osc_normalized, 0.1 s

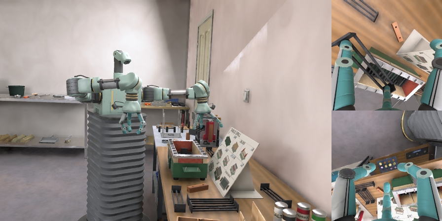R 546 -137 240, 0 0 -100, -26 96 0, 58, tips 0 -37 147, 32 18 147, -32 19 147. L 506 359 216, 12 9 -99, 81 57 15, 142, tips 0 100 135, 79 -44 144, -80 -45 143. Base. Camera 1809 -721 517, -84 52 -12, 52 85 4

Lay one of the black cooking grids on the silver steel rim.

[0.000, 0.000, 0.000, 0.000, 0.000, 0.000, 0.18, 0.000, 0.000, 0.000, 0.000, 0.000, 0.000, 0.000, 0.000, 0.000, -0.009, -0.086, -0.010, 0.006, 0.002, -0.183, -1.00, 0.000, 0.000, 0.000, 0.000, 0.000, 0.000, 0.000, 0.000, 0.000, 0.000, 0.000, 0.000]
